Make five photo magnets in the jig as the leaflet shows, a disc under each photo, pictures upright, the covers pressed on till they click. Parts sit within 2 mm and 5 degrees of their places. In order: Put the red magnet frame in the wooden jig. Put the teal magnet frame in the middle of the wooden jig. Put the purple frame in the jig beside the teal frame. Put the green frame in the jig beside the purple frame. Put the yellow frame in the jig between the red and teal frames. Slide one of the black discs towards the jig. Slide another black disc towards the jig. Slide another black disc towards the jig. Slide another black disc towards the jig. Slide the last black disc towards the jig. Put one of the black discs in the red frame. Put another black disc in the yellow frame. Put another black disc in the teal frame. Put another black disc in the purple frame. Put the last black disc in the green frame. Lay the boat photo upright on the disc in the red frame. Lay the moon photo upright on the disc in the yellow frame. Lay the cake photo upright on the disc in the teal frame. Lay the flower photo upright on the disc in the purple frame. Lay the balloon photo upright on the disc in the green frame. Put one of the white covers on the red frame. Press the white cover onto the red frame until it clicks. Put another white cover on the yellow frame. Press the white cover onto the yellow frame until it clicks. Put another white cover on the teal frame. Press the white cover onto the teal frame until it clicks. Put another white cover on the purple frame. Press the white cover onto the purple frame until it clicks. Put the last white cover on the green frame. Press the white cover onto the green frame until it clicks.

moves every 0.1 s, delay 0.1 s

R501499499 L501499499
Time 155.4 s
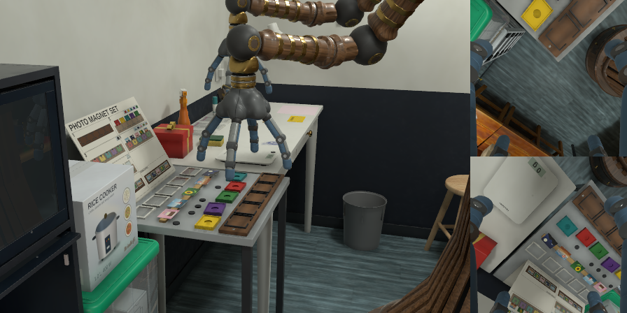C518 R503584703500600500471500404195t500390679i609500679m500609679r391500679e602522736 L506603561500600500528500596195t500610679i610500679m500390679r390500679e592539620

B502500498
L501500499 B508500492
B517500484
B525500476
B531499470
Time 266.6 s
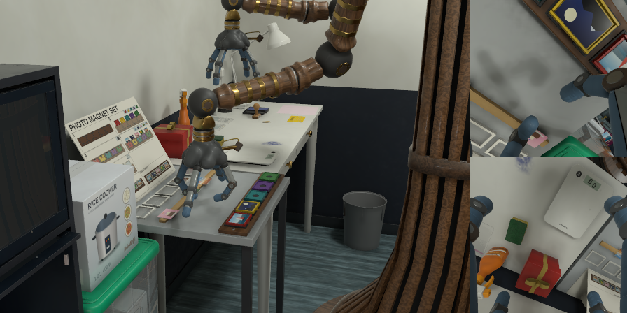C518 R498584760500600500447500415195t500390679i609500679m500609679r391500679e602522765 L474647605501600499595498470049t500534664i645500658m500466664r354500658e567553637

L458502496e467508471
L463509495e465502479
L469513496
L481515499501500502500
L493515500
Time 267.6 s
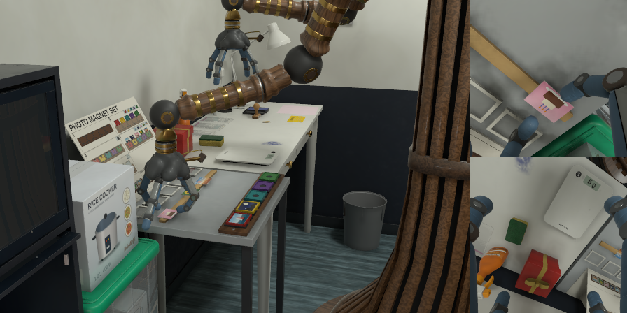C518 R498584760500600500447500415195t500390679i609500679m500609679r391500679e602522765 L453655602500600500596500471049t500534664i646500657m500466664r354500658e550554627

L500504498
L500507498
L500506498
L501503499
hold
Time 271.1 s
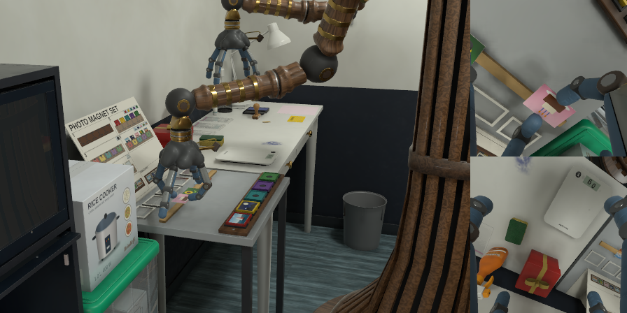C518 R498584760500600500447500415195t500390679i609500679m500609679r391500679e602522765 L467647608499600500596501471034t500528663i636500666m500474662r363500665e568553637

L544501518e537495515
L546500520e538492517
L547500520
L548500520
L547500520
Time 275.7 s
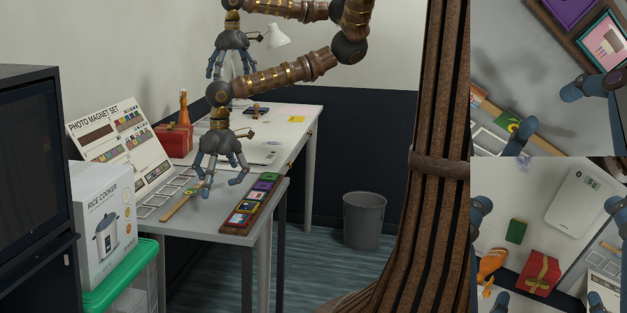C518 R498584760500600500447500415195t500390679i609500679m500609679r391500679e602522765 L484648639501600499596499472047t500534663i645500658m500466663r355500658e580544653

L456506512e453496499
L464513510i503500497e458495497
L479516506
L493516502
L500509499
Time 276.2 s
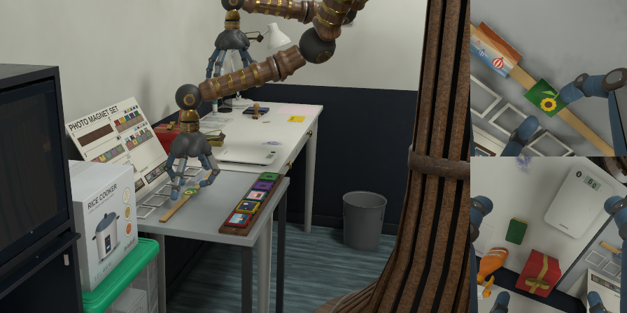C518 R498584760500600500447500415195t500390679i609500679m500609679r391500679e602522765 L466654645501600499596499472048t500534663i644500660m500466663r354500658e562543650

L501502499
hold
hold
hold
hold
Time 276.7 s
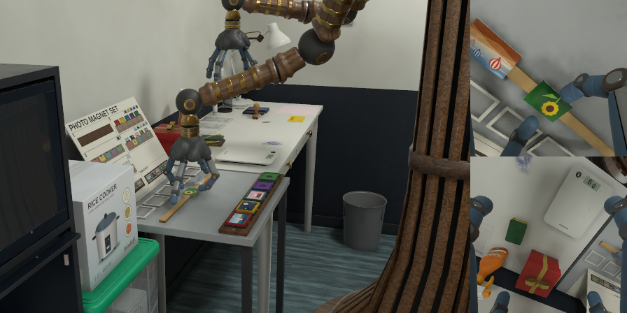C518 R498584760500600500447500415195t500390679i609500679m500609679r391500679e602522765 L466655645500600500596500472048t500534663i644500660m500466663r354500658e562544650

L501503499
L501507499500501500500
L500506499
L500503499
L500501499
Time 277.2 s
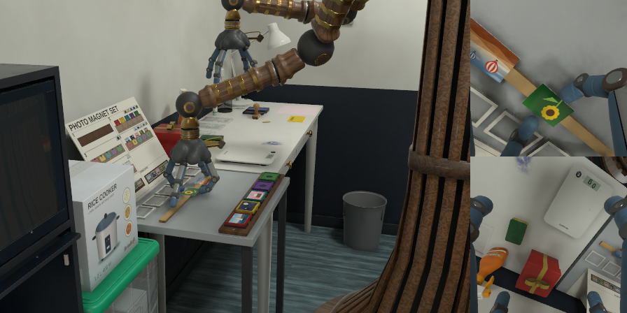C518 R498584760500600500447500415195t500390679i609500679m500609679r391500679e602522765 L466658645500600500596500471048t500534663i644500660m500466663r354500658e561544649

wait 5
L501499499
hold
hold
Lt500498499i502500498m500502499
Lt500496499m500505499
L501499499m500504500
Lm500505500
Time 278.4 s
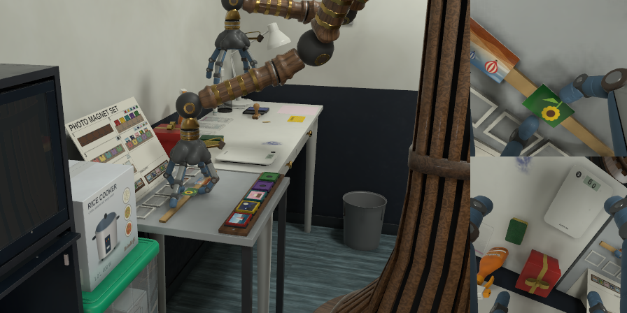C518 R498584760500600500447500415195t500390679i609500679m500609679r391500679e602522765 L466658645500600500596500471042t500531663i643500660m500469663r354500658e562544649

Lm500504500
hold
Lt500499500m500501499
Lt500498500i501500499m500501499r503500503
Li500499500r505500504
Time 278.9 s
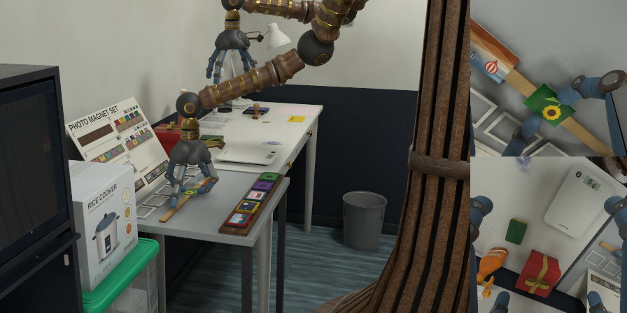C518 R498584760500600500447500415195t500390679i609500679m500609679r391500679e602522765 L466658645500600500596500471036t500529662i642500661m500473662r355500658e562544649

Li499500500r506500505
Lr506500505
hold
L501499498i501500499
L501495498t500499499r503500502
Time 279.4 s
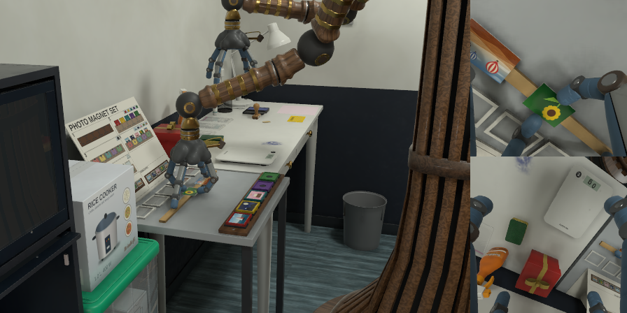C518 R498584760500600500447500415195t500390679i609500679m500609679r391500679e602522765 L466657645500600500596500471035t500529663i639500664m500473662r361500663e562544649

L501489499
L506480500
L514475501e516495511
L528480502e528497511
L542489503e539500508
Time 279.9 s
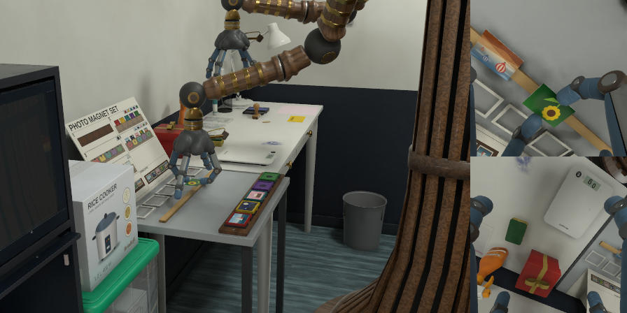C518 R498584760500600500447500415195t500390679i609500679m500609679r391500679e602522765 L472648646499600500596501471035t500528662i637500665m500473662r364500665e571543653

L549496504e544500505
L551499505e544497503
L551500505e543495503
L550501504e541493503
L550501504e540491503
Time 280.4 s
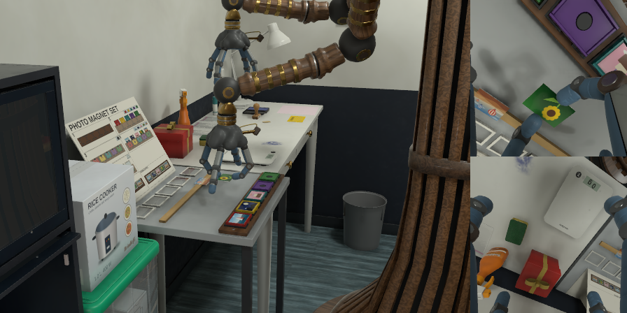C518 R498584760500600500447500415195t500390679i609500679m500609679r391500679e602522765 L499647648499600500596501471035t500528662i637500665m500473662r364500665e598541655

L550500505
L548502505
L543503504
L530507502
L515510500
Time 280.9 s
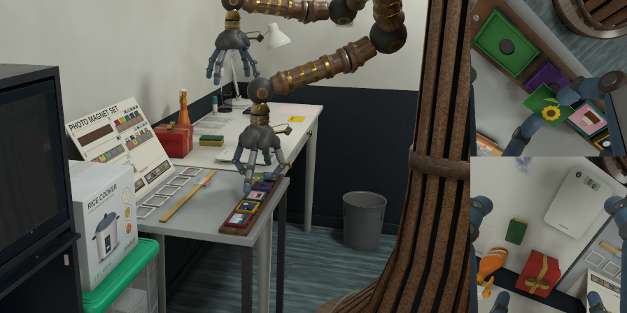C518 R498584760500600500447500415195t500390679i609500679m500609679r391500679e602522764 L522649651499600500596501471035t500528662i637500665m500473662r364500665e618536655

L506509500
L502505499
hold
L500500499
hold
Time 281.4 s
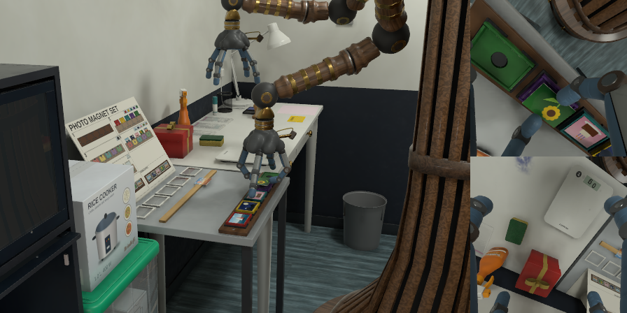C518 R498584760500600500447500415195t500390679i609500679m500609679r391500679e602522764 L523651651500600500596500471035t500528662i637500665m500473662r364500665e618536655

hold
L500503499
L500505499
L500505498
L500503498
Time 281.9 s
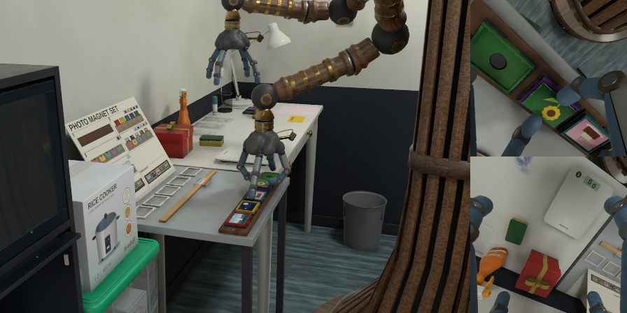C518 R498584760500600500447500415195t500390679i609500679m500609679r391500679e602522764 L523653652500600500596500471035t500528662i637500665m500473662r364500665e617537654

hold
hold
hold
L499500499
hold
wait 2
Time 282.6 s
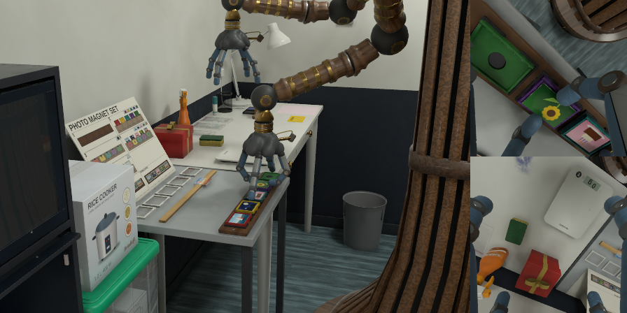C518 R498584760500600500447500415195t500390679i609500679m500609679r391500679e602522764 L523654652500600500596500471035t500528662i637500665m500473662r364500665e617537654

Li502500498
Li501500500m500501500
Lt500501500m500499500
Lt500502500i502500499m500498500
L499493499t500503500i500500501m500497500
L496486500t500504500i501500499m500495500r499500499
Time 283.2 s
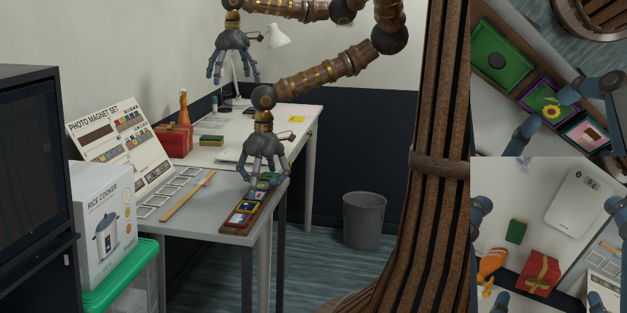C518 R498584760500600500447500415195t500390679i609500679m500609679r391500679e602522764 L523653651500600500596500471039t500530662i637500665m500472662r364500665e617537654

L483484506t500504501i504500496m500495501r495500496
L468487512501499500500i507500494m500496501r493500495
L457493515i507500494r493500495
L453498515i505500496r496500496
L452499516500499500500i503500497r498500498
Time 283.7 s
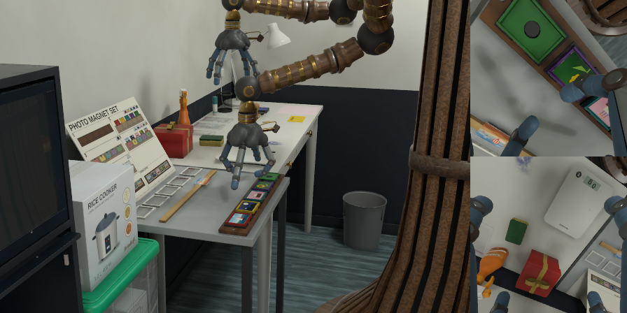C518 R498584760500600500447500415195t500390679i609500679m500609679r391500679e602522764 L505647658500600500596500472047t500534663i644500659m500467663r355500659e602538658

L453499517r498500498e451500508
L453499517i501500499r497500497e450497507
L454500517r495500496e450496504
L458506515e452497500
L465513513501499501500r497500497
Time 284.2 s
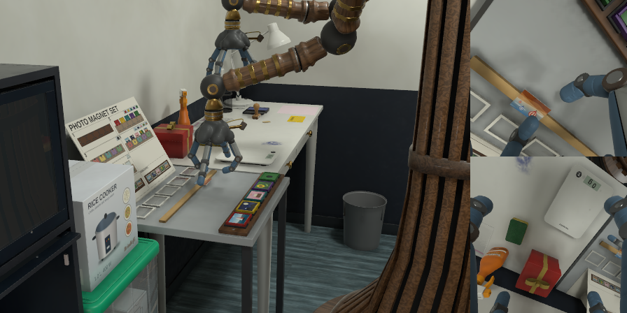C518 R498584760500600500447500415195t500390679i609500679m500609679r391500679e602522765 L480649667501600499596499473048t500534663i646500657m500467663r355500658e575537660

L479516507m500499500
L493515502
L501509500502500502500
hold
hold
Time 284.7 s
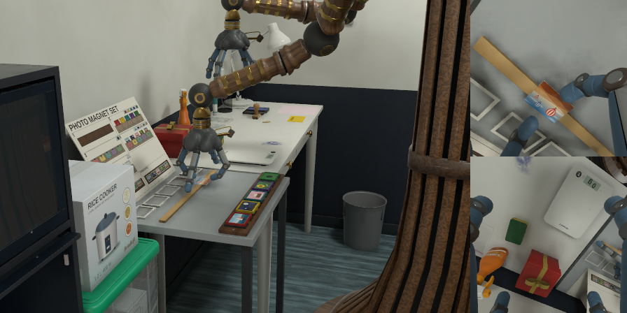C518 R498584760500600500447500415195t500390679i609500679m500609679r391500679e602522765 L474655669500600500597500474048t500534663i646500657m500466663r354500657e568538658

hold
hold
hold
L500504498
L500507497
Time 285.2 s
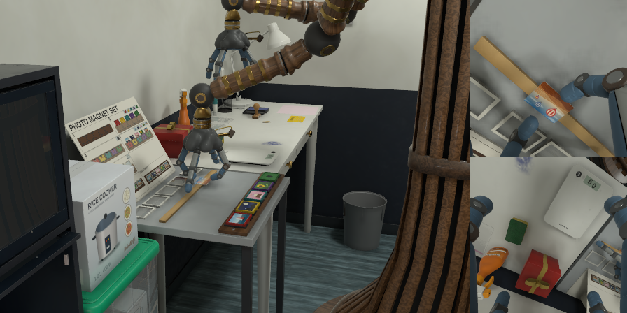C518 R498584760500600500447500415195t500390679i609500679m500609679r391500679e602522765 L474656669500600500597500474048t500534663i646500657m500466663r354500657e567538658

L500506497
L500504499
hold
hold
hold
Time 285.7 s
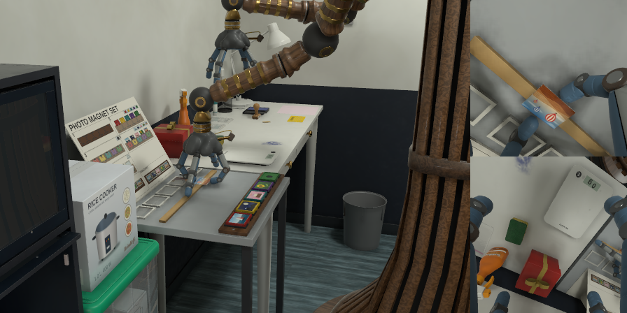C518 R498584760500600500447500415195t500390679i609500679m500609679r391500679e602522765 L474658669500600500597500474048t500534663i646500657m500466663r354500657e566539657

L500499498t500495500m500505500
hold
Lm500505500
Lm500505500
Lt500499500
Lt500497499m500502499
